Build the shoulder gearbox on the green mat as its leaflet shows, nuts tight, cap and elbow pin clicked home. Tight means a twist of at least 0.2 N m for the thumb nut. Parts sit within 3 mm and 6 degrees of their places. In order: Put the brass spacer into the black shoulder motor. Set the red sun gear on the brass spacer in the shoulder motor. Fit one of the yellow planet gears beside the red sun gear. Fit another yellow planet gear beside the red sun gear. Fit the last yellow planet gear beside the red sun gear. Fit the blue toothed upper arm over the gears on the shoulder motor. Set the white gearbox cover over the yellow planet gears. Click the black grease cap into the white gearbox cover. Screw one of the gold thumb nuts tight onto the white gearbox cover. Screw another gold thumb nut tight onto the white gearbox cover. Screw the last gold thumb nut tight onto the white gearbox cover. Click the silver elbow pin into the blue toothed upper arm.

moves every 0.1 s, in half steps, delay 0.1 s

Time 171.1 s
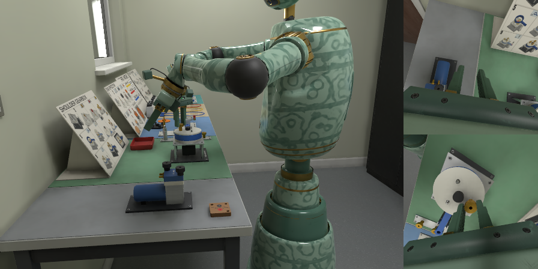C517 R475582556501600498416500445024e515515615 L455564480443582500499500600028e521521417

R500500506501584501500
R500500506503538500500
R500500506503510500511
hold
hold
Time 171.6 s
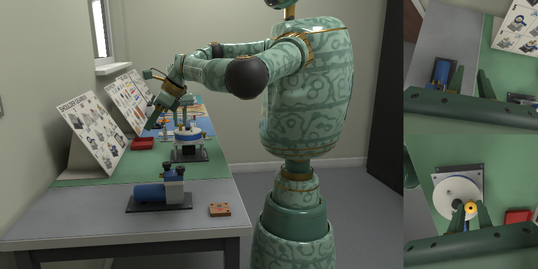C517 R475582556501600498402501482024e515512614 L455564480443582500499500600028e521521417

hold
hold
hold
R501500499500476500500
R501500499500434500500
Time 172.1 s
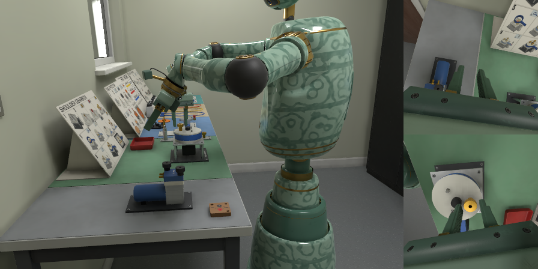C517 R474582557501600499402501479035e515512615 L455564480443582500499500600028e521521417

R501500499500406500500
R501498499500400500500
R501498499500400500500
R500498500500398500500
R500500500500398500500e503532500
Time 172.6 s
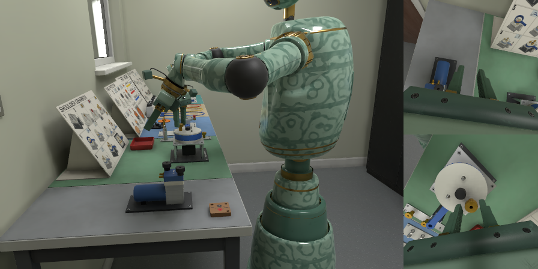C517 R474582557501600499464499407035e515519615 L455564480443582500499500600028e521521417

R500500500500400500500
R500500500500400500500
R501500499500398500500
R503500500500398500500
R503498500500400500500
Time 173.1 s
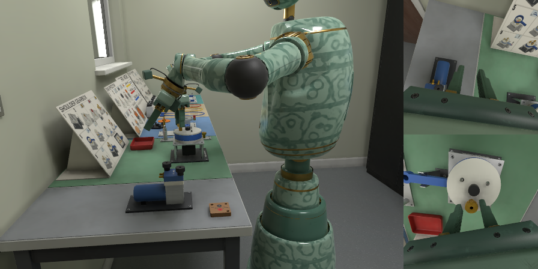C517 R474582557501600499557498418035e516526615 L455564480443582500499500600028e521521417

R500498500500400500500
R500500500501398501500e504526493
R501500499501398501500
R501498499500400500500
R501498499500400500500
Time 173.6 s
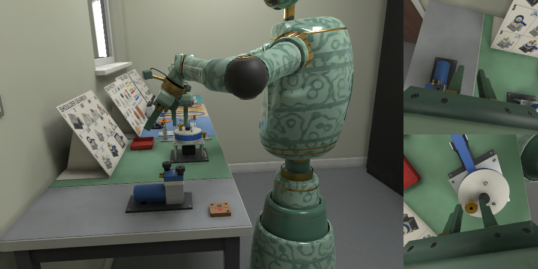C517 R474582557501600499600499491035e517531614 L455564480443582500499500600028e521521417

R501500499500398500500
R500500500500398500500e506526492
R501500501501400501500
R501500501501422501500
R501498499500464500500
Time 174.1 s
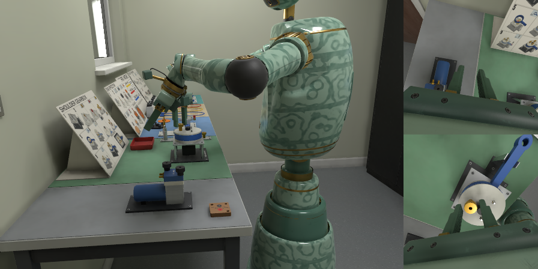C517 R474582557501600499566500576035e519537613 L455564480443582500499500600028e521521417

R501498499500492500500
hold
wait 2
R500500500500500500465
hold
hold
